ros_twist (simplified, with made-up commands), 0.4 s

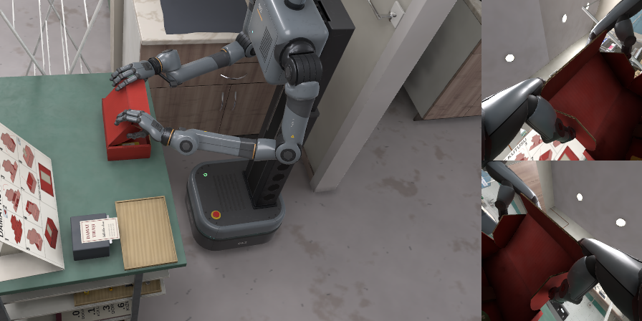R 590 -39 159, 81 22 -54, 41 44 80, 54, tips 17 12 124, 27 84 125, 6 82 125, -16 82 121. L 599 142 162, 80 -25 -54, -40 45 -80, 55, tips 18 -11 124, 27 -82 124, 6 -82 125, -16 -83 121. Base. Camera 783 1263 1580, -31 -52 -79, -95 25 20

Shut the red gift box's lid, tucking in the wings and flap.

right_twist: {linear: {x: -0.038, y: -0.003, z: -0.030}, angular: {x: -0.01, y: -0.20, z: 0.00}}
right_gripper: {position: 0.052}
right_thumb: {thumb_x: 0.000, thumb_y: 0.000, thumb_z: 0.000}
right_index: {index_x: 0.001, index_y: -0.003, index_z: 0.000}
right_middle: {middle_x: 0.000, middle_y: 0.000, middle_z: 0.000}
right_ring: {ring_x: 0.000, ring_y: 0.000, ring_z: 0.000}
left_twist: {linear: {x: -0.036, y: 0.003, z: -0.027}, angular: {x: 0.00, y: -0.21, z: 0.02}}
left_gripper: {position: 0.053}
left_thumb: {thumb_x: -0.001, thumb_y: -0.002, thumb_z: -0.003}
left_index: {index_x: 0.000, index_y: 0.000, index_z: 0.000}
left_middle: {middle_x: 0.000, middle_y: 0.000, middle_z: 0.000}
left_ring: {ring_x: 0.000, ring_y: 0.000, ring_z: 0.000}
cmd_vel: {linear: {x: 0.000, y: 0.000}, angular: {z: 0.000}}
